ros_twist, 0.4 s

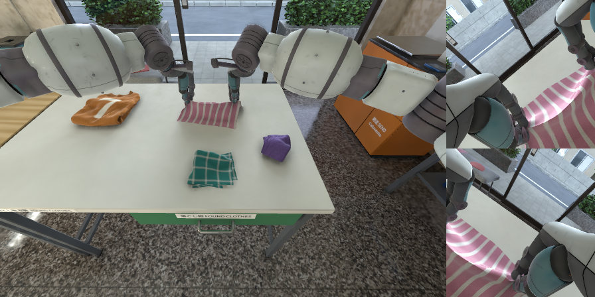R 876 -43 884, 1 1 -100, 100 6 1, 0, tips 20 48 154, 30 61 154, 7 62 155. L 877 149 880, 0 0 -100, -98 20 0, 0, tips 23 -48 153, 30 -67 152, 6 -61 149. Base. Head 0 48. Camera 246 0 1271, 67 0 -74, 0 -100 0

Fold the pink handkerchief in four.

right_twist: {linear: {x: -0.007, y: -0.001, z: 0.062}, angular: {x: 0.00, y: 0.00, z: 0.05}}
right_gripper: {position: 0.000}
right_thumb: {thumb_x: 0.000, thumb_y: 0.000, thumb_z: 0.000}
right_index: {index_x: 0.000, index_y: 0.000, index_z: 0.000}
right_middle: {middle_x: 0.000, middle_y: 0.000, middle_z: 0.000}
left_twist: {linear: {x: -0.009, y: 0.002, z: 0.064}, angular: {x: 0.00, y: 0.00, z: 0.02}}
left_gripper: {position: 0.000}
left_thumb: {thumb_x: 0.000, thumb_y: 0.000, thumb_z: 0.000}
left_index: {index_x: 0.000, index_y: 0.000, index_z: 0.000}
left_middle: {middle_x: 0.000, middle_y: 0.000, middle_z: 0.000}
cmd_vel: {linear: {x: 0.000, y: 0.000}, angular: {z: 0.000}}
head: {pan: 0.00, tilt: 0.00}
